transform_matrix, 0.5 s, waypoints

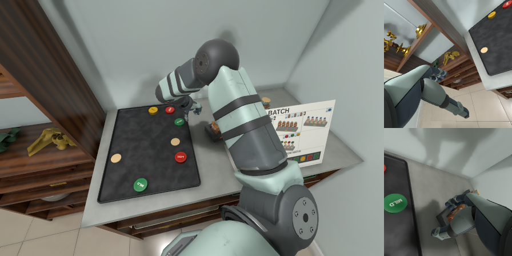R 525 -381 131, -1 0 -100, 9 -100 0, 60, tips 12 3 105, 20 76 106, 5 75 106, -8 34 56. L 380 229 321, 0 0 -100, -100 0 0, 81, tips 13 10 103, 18 -89 104, 3 -89 105, -11 -90 102. Base. Head -39 49. Camera 115 -48 640, 51 -41 -75, -63 -78 0
right matrix: 0.996 0.095 -0.006 0.525 0.095 -0.996 -0.002 -0.381 -0.006 0.001 -1.000 0.131; gripper: 0.060; thumb: 0.012 0.003 0.105; index: 0.020 0.076 0.106; middle: 0.005 0.075 0.106; ring: -0.008 0.034 0.056
left matrix: -0.002 -1.000 0.000 0.380 -1.000 0.002 -0.001 0.229 0.001 0.000 -1.000 0.321; gripper: 0.081; thumb: 0.013 0.010 0.103; index: 0.018 -0.089 0.104; middle: 0.003 -0.089 0.105; ring: -0.011 -0.090 0.102
base: 0.000 0.000 0.000
head: -0.676 0.849

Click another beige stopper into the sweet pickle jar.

right matrix: 0.903 0.429 -0.003 0.522 0.429 -0.903 0.005 -0.260 -0.001 -0.006 -1.000 0.062; thumb: 0.012 0.004 0.105; middle: 0.005 0.076 0.106; ring: -0.008 0.034 0.055
left matrix: -0.002 -1.000 -0.001 0.379 -1.000 0.002 0.000 0.229 0.000 0.001 -1.000 0.321
base: 0.000 0.000 -0.001
head: -0.674 0.849
